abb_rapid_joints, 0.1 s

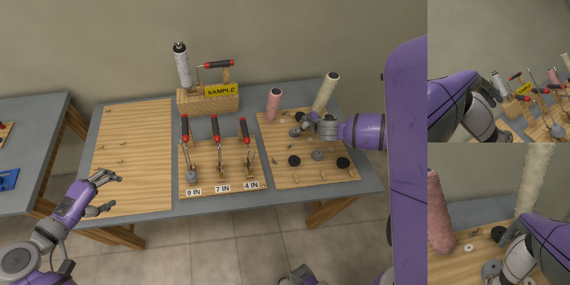R joints 69 64 -76 94 17 -55 134, 551 -393 65, 42 21 -88, 43 -91 -1, 35, tips 15 12 124, 15 81 125, 7 44 74, -10 40 66. L joints 54 55 -5 78 115 -71 -53, 550 334 312, 27 -53 -81, -58 58 -57, 51, tips 15 -14 124, 24 -80 125, 6 -79 125, -10 -40 66. Torso joints 448. Base. Camera 212 189 861, 49 -24 -84, -51 -86 -6
T_ROB_R: MoveAbsJ [69.2,63.5,-76.0,93.6,16.9,-55.4,133.8], vmax, fine, tool0;
T_ROB_R: g_MoveTo 35.0;
T_ROB_R: Set_thumb [14.8,12.4,124.4];
T_ROB_R: Set_index [14.5,80.8,125.1];
T_ROB_R: Set_middle [6.7,44.0,73.6];
T_ROB_R: Set_ring [-9.8,40.4,65.7];
T_ROB_L: MoveAbsJ [54.2,54.7,-4.6,77.6,114.9,-70.7,-53.1], vmax, fine, tool0;
T_ROB_L: g_MoveTo 50.6;
T_ROB_L: Set_thumb [15.1,-13.8,124.3];
T_ROB_L: Set_index [23.8,-79.5,125.2];
T_ROB_L: Set_middle [6.0,-79.4,125.3];
T_ROB_L: Set_ring [-10.0,-40.3,66.0];
Set_torso [448.0];
Set_base [0.0,0.0,0.0];

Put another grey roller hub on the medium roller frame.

T_ROB_R: MoveAbsJ [68.4,62.0,-76.1,92.0,15.4,-55.1,134.7], vmax, fine, tool0;
T_ROB_R: g_MoveTo 35.3;
T_ROB_R: Set_thumb [14.9,12.4,124.4];
T_ROB_R: Set_index [14.5,80.6,125.1];
T_ROB_R: Set_middle [6.7,44.0,73.7];
T_ROB_R: Set_ring [-9.9,41.0,65.0];
T_ROB_L: Set_thumb [15.1,-13.9,124.3];
T_ROB_L: Set_ring [-10.0,-40.3,66.1];
Set_base [0.2,0.1,0.0];
